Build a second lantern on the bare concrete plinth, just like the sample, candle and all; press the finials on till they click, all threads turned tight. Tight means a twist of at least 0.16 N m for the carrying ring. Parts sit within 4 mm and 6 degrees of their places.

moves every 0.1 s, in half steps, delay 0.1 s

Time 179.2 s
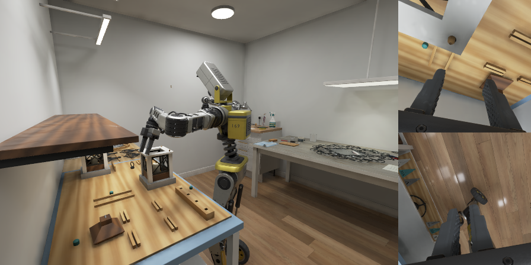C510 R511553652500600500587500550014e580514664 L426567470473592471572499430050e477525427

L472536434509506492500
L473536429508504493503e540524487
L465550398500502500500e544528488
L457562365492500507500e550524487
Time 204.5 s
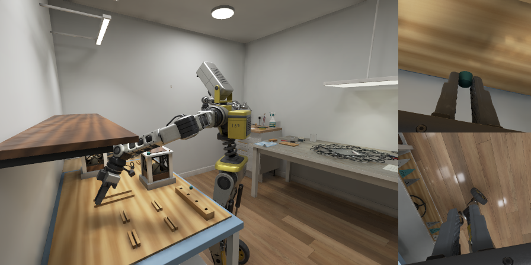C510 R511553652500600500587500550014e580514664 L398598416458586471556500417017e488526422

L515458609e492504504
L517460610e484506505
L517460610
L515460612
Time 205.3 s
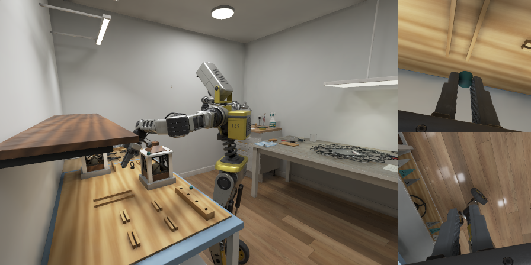C510 R511553652500600500587500550014e580515664 L405578464458586472556500417017e477525426

L515458609e427480553
L515458609e426472562
L515456609
L514460601
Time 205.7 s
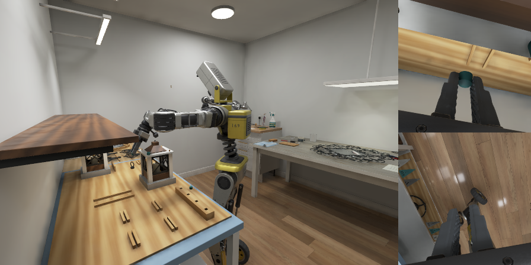C510 R511553652500600500587500550014e580514664 L408569488458587472556500417017e461520438

L512468587
L509482564
L507500540
L504516521
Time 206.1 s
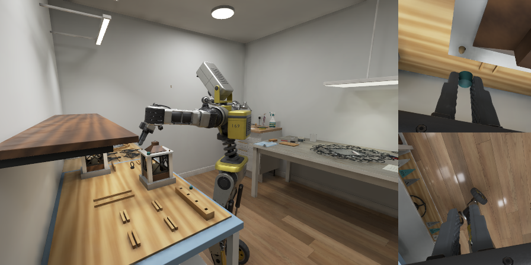C510 R511553652500600500587500550014e580514664 L411561507459587472556500417017e449516452

L500522507
L499518502
hold
hold
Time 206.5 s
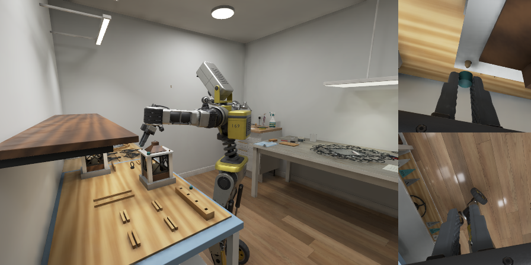C510 R511553652500600500587500550014e580514664 L411565510459587472556500417017e447517454

hold
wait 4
L501506498
L502512497
L501516498
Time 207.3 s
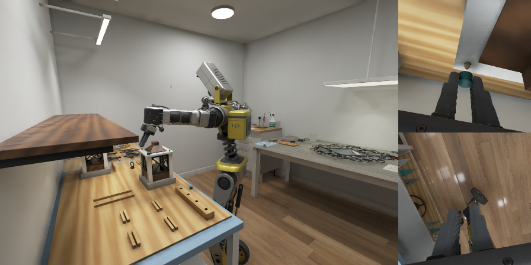C510 R511553652500600500587500550014e580514664 L411566509459587472556500417017e447517454

L500516500
L500516500
L501514498
hold
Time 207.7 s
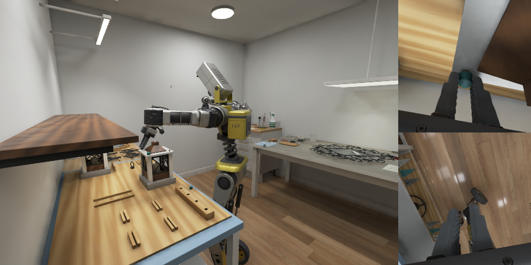C510 R511553652500600500587500550014e580514664 L411569509459587472556500417017e447518454

hold
hold
L500504500500500500513
hold
hold
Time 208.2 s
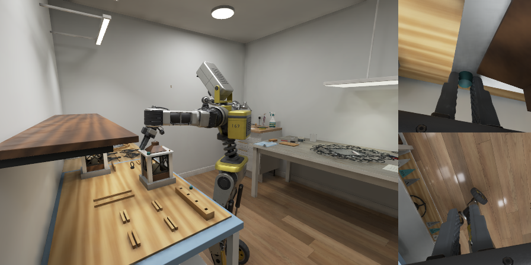C510 R511553652500600500587500550014e580514664 L411570509458586472556501417017e448519453

hold
L500494500501500498500
L498486499504500495500
L498484499511500483500
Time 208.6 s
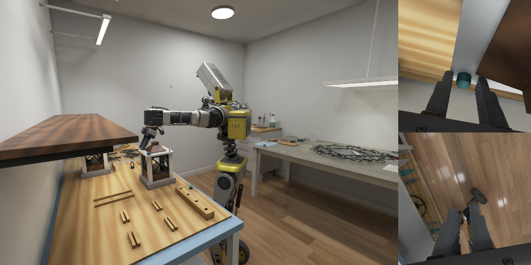C510 R511553652500600500587500550014e580514664 L412570509459587473556501417030e448519453

L502490501522500464500
L503494502529500455500
L503494502531500456500e511494486
L503494502525500464500
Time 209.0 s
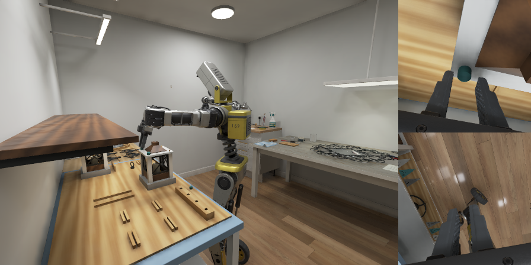C510 R511553652500600500587500550014e580514664 L412567509480597486556500417030e450518450

L503494502518500476500
L502498501510500487470
L500500500504500495500
hold
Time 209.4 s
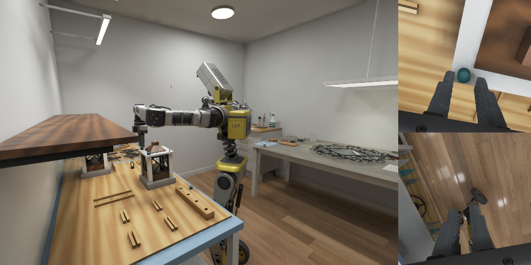C510 R511553652500600500587500550014e580514664 L412566510500600500556500417012e451518449

hold
L500504500
L501510498
L501514498
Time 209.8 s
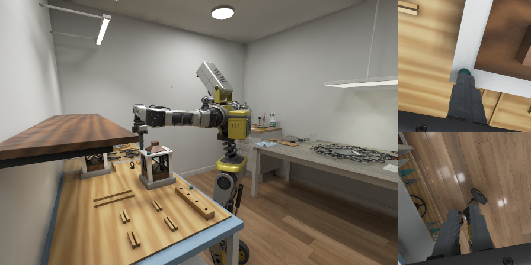C510 R511553652500600500587500550014e580514664 L412567510500600501556500417000e451518449

L498516499
L498522499498500499500
L500526497
L500526497
